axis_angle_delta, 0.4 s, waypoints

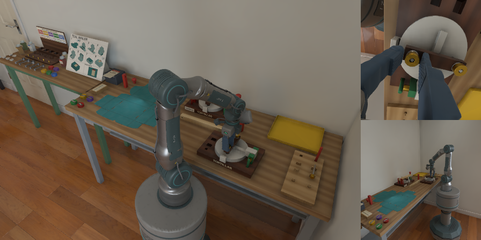R 349 -97 104, 5 0 -100, 100 6 5, 33. Base. Camera -508 -497 987, 60 50 -62, 63 -78 -2

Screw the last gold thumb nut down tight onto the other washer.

position: -0.7 1.2 0.0; rotation: 0.00 -0.01 1.00 54.6
base: 0.0 0.0 0.0
